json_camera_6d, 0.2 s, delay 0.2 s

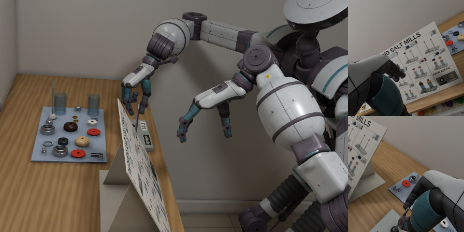R -137 -22 1606, -1 97 23, -85 12 -52, 8, tips 22 38 153, 23 78 154, 9 55 90. L 89 49 1262, -13 90 42, 94 -2 33, 119, tips 22 14 152, 30 -130 154, 6 -130 154. Base. Camera 809, 13 -90 -42
{"right": {"position": [-0.137, -0.022, 1.606], "rotation": [0.534, 0.195, -0.823, -0.846, 0.115, -0.521], "gripper": 0.008, "thumb": [0.022, 0.038, 0.153], "index": [0.023, 0.078, 0.154], "middle": [0.009, 0.055, 0.090]}, "left": {"position": [0.089, 0.049, 1.262], "rotation": [-0.304, -0.436, 0.847, 0.943, -0.015, 0.331], "gripper": 0.119, "thumb": [0.022, 0.014, 0.152], "index": [0.030, -0.130, 0.154], "middle": [0.006, -0.130, 0.154]}, "base": [0.000, 0.000, 0.000]}

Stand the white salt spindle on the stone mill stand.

{"right": {"position": [-0.141, -0.069, 1.589], "rotation": [0.534, 0.195, -0.823, -0.846, 0.115, -0.521], "gripper": 0.008, "thumb": [0.021, 0.038, 0.153], "index": [0.023, 0.078, 0.154], "middle": [0.009, 0.055, 0.093]}, "left": {"position": [0.090, 0.049, 1.262], "rotation": [-0.304, -0.436, 0.847, 0.944, -0.015, 0.331], "gripper": 0.119, "thumb": [0.022, 0.014, 0.152], "index": [0.030, -0.130, 0.154], "middle": [0.006, -0.130, 0.154]}, "base": [0.000, 0.000, 0.000]}
